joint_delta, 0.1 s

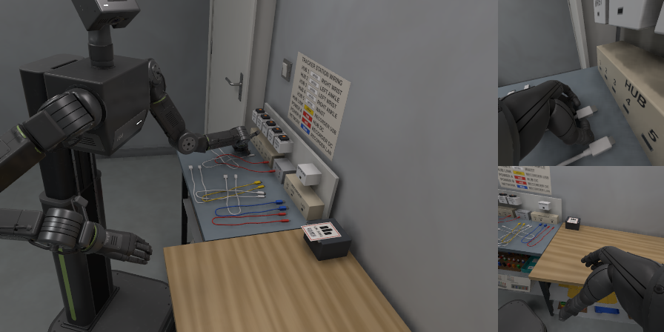R joints -51 42 48 131 97 -68 -7, 276 -323 197, -14 51 -85, 97 26 0, 81, tips 13 -10 103, 18 89 104, 3 90 105, -11 90 102, -24 88 86. L joints 18 14 49 66 -44 -61 104, 374 662 1, 36 33 -87, 67 -74 -1, 17, tips 14 -19 90, 14 -60 91, 6 -36 62, -8 -33 56, -18 -33 50. Torso joints 780. Base. Camera 646 -936 843, -13 86 -49, 97 21 10

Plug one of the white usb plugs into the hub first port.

Rt500500500 L501502500489498507506499t500500500i500500500m500500500r500500500l500500500 B500500500
